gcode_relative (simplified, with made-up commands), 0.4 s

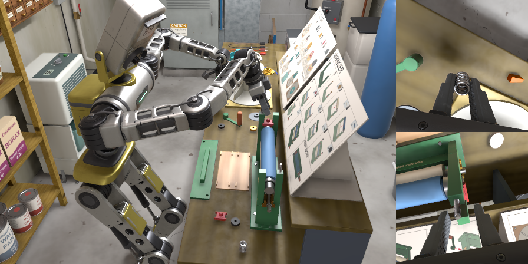R 526 130 246, 41 3 -91, -10 100 -1, 35. L 306 499 64, 0 0 -100, -31 95 0, 21. Base. Camera 551 -1046 949, -19 80 -57, 98 21 -3

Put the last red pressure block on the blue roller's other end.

T1 G91 G1 X-76.8 Y-28.3 Z1.7 A-7.8 B2.9 C19.2 S35.2
T2 G91 G1 X51.6 Y-77.4 Z68.3 A0.1 B0.4 C-2.6 S18.4
